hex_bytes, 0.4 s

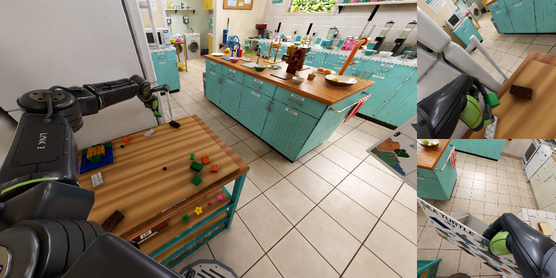R 642 73 133, -35 91 22, 93 32 18, 0, tips 15 40 124, 20 53 126, 4 54 126, -13 52 121, -27 51 109. L -285 405 671, 1 100 1, 21 1 -98, 11, tips 17 -29 106, 18 -65 108, 6 -45 62, -10 -42 56, -22 -42 51. Base. Head 24 41. Camera 1361, 0 66 75, 100 0 0

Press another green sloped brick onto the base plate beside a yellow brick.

7F47EA7F37FC8017FEFEC8008008008008008008008008008008008008008008007F18067F8800800800FFF80080080080280C7F88008008007FD7F27FD8008008005EA70C9C7800800
